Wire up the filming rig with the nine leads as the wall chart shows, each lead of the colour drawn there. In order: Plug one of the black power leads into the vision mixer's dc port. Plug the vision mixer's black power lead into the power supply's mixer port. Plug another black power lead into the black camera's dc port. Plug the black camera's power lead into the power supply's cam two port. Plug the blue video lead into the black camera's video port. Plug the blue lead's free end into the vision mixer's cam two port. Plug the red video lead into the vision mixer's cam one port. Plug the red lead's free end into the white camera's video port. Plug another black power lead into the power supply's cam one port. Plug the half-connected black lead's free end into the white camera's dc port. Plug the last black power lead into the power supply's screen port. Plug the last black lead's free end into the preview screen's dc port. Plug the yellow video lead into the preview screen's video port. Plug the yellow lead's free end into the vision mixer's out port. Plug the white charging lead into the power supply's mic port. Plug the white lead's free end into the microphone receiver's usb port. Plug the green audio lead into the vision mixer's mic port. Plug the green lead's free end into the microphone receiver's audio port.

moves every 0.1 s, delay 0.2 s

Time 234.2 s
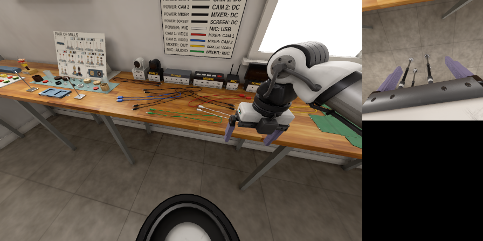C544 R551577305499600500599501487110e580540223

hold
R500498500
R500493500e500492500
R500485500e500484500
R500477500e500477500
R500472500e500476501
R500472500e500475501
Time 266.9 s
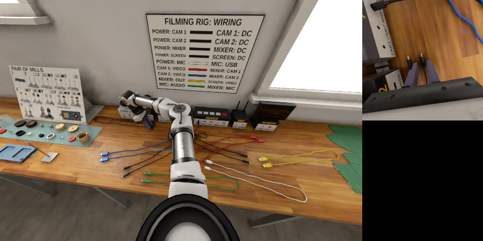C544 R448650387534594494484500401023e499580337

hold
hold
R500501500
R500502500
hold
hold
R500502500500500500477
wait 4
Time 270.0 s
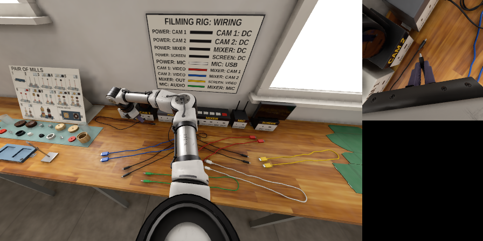C544 R437635387526594522565500424010e502568336

R487500500500474500500
R487501500500474500500
R487502501500474500500
R489506503500476500500e506502500
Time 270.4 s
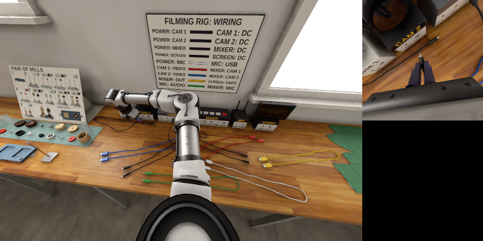C544 R432635387516594530588500452010e504567336

R490510507500478500500e504503500
R493514512500484500500
R497516514500492500500
R500513512
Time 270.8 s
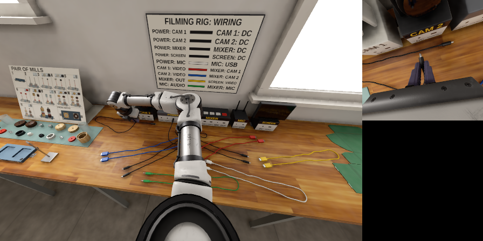C544 R427638389506594535599500483010e507568336

R501507506
hold
hold
hold
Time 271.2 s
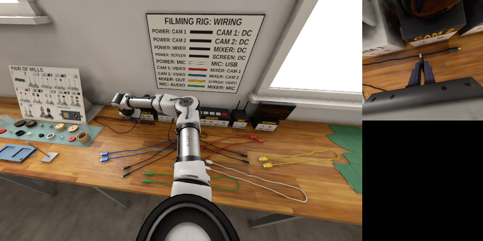C544 R427642393505594535599500487010e506571336

R507503503499500501500
R512505507499499501500
R512504510
R507501512
R503500512
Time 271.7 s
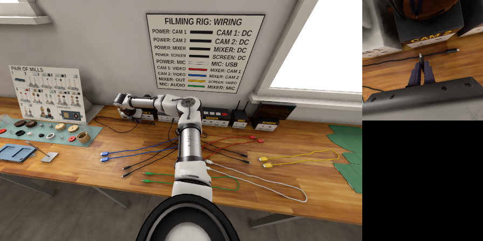C544 R430643394504594534599501487010e508572336

R501500512
R501500510
R501500510
R501500511e497500500
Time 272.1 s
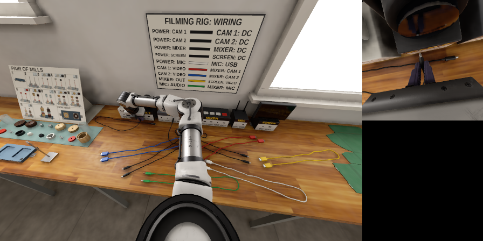C544 R432644399504594534599501488010e508573336

R501500512e496497500
R501500511e498499500
Re499500500
hold
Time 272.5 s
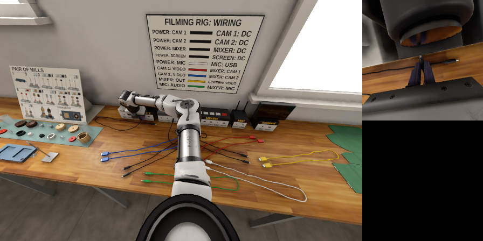C544 R432644401504595532599500487010e506574337

hold
hold
R500500502
R499500499
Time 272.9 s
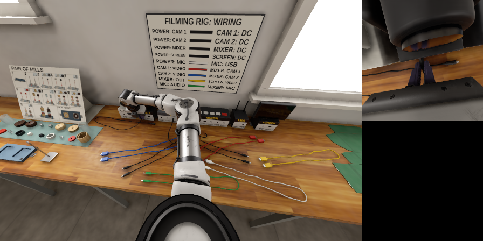C544 R432643402504595532599500488010e506573337

R499500498
hold
hold
R499500498500500500513
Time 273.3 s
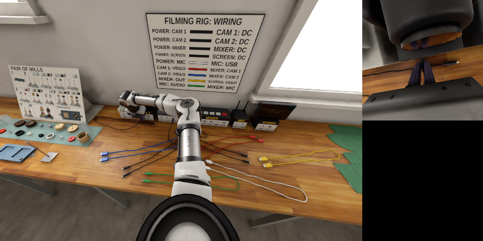C544 R432643402504594534599501488010e507573336

hold
hold
hold
R501500500
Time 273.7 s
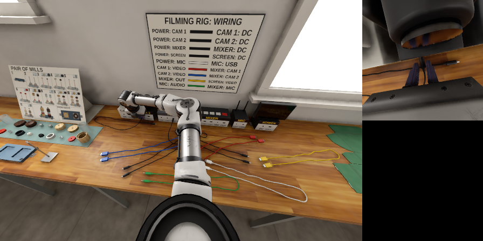C544 R432643401504594534599501488023e507573336

hold
hold
hold
R499489496
R499478492500501500540
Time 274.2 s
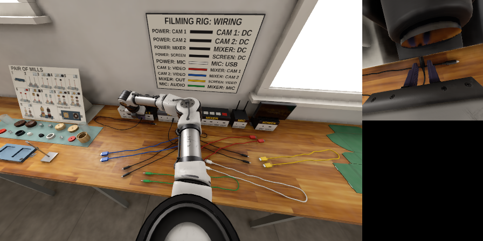C544 R432643401504594534599501488023e507573336

R501470485500506500540
R504472478500512500540e505480498
R506482466500522500540e504483498
R507493455500529500537e503487498
